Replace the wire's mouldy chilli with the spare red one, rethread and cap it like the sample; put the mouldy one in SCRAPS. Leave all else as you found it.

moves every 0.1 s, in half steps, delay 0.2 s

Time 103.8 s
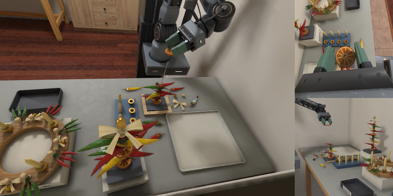C552 R530565358421555472467500594048e540519449

R529482423498466500500
R524532438500468502500
R515570460500472502500
R508572481498482500500
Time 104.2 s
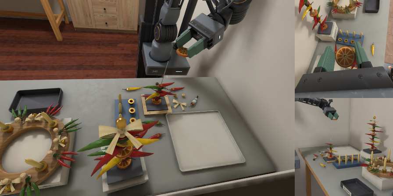C552 R536561343429554455447500585048e542520444

R503550495498490500500
R502526500
hold
hold
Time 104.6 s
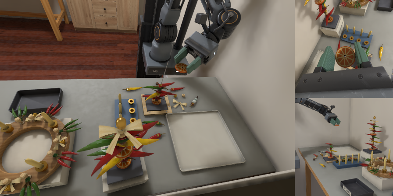C552 R537572340433554449439500579048e543520442

hold
hold
R498500500
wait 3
R491500512
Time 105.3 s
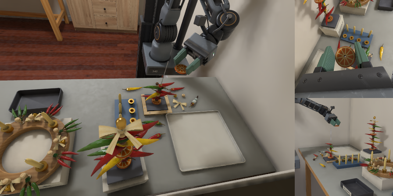C552 R536572340433554449439500579048e543520442

R480500526
R463498545
R455500558
R460500553
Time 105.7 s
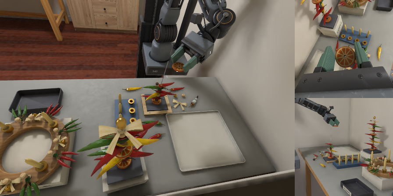C552 R532572345433554449439500579048e541519448

R474500535
R488508516
R495514505
R500518500
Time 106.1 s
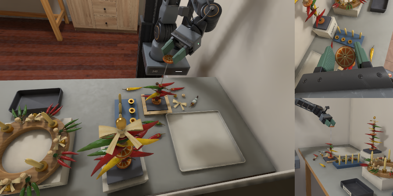C552 R526573353433554448439500579048e538519457

R500522500
R500540500
R500564500
R500586498
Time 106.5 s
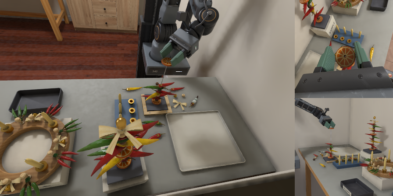C552 R526578354433554449439500579047e539519455

R500600498
R500602500
R500592500
R500564500
